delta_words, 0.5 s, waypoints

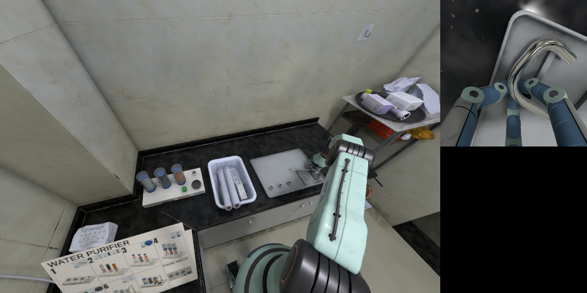R 607 807 529, 0 100 0, -99 0 -11, 4, tips 0 -9 147, 10 6 147, -9 5 147. Base. Head -16 48. Camera 827, 0 74 67, 100 0 0

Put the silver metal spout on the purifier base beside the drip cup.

R down 1 away 1 tipaway 0 close 4t500512493i484492490m515491490 B500500500
